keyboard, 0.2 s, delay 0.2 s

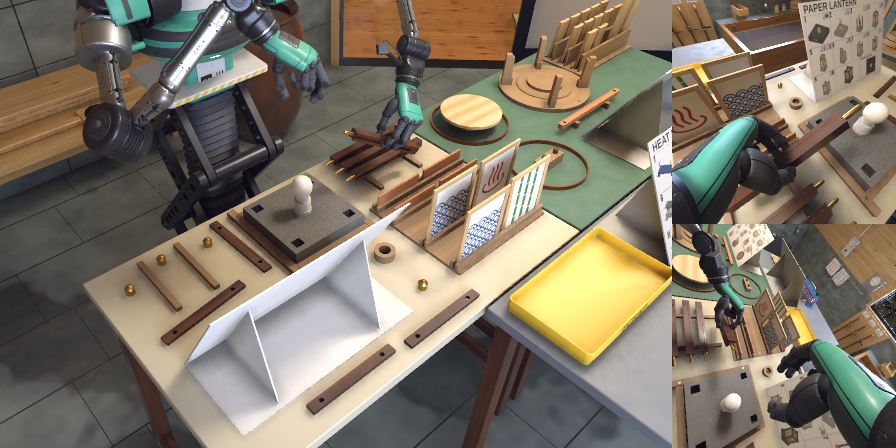R -67 625 1065, 0 100 0, 100 0 -9, 41, tips 15 18 124, 24 74 125, 6 74 125, -10 40 66, -21 39 59. L 116 837 1221, -54 83 -14, -44 -14 89, 16, tips 15 -33 124, 22 -65 124, 3 -64 124, -10 -40 66, -22 -39 59. Base. Camera 980, 0 67 74, 100 -1 0

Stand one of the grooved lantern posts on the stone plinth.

R> d37 r3 w42 q2 x4 thumb -1 -4 1 index 0 2 1 middle 0 2 1 ring 0 0 1 L> a8 r14 s4 k5 e4 j12 x14
